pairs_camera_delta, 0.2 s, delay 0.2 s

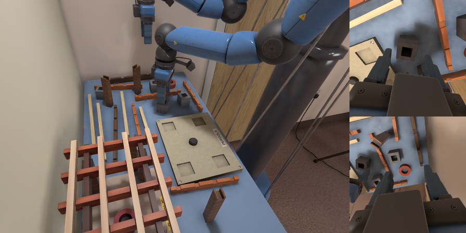R -113 -317 801, -8 73 68, -26 -67 70, 61. L -42 -84 771, -8 74 67, 23 -64 73, 61. Base. Camera 1299, 8 -73 -68

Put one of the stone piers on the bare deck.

R: position x=+0 y=+0 z=+0 | L: position x=-2 y=-1 z=-3 rotation rx=+0.1 ry=-0.1 rz=+0.1 | base forward=+0 left=+0 turn_left=+0.0
